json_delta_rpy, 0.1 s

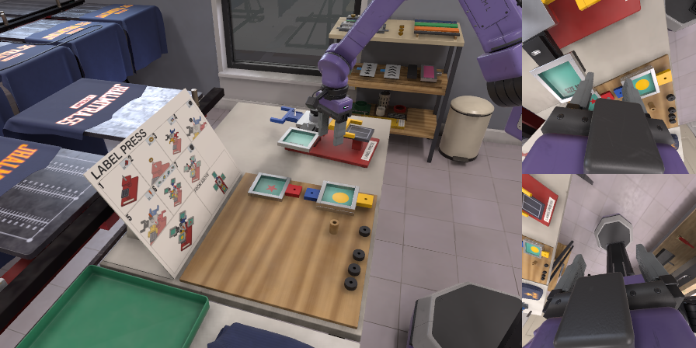R 358 12 389, 0 0 -100, 0 -100 0, 94. L 393 470 138, 0 0 -100, -98 -19 0, 54. Base. Camera -416 963 693, 76 -27 -59, -35 -93 -4

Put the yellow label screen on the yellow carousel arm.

{"left": {"position": {"x": -25.7, "y": -1.5, "z": -3.6}, "rotation": {"roll": -0.1, "pitch": 0.0, "yaw": -7.6}}}
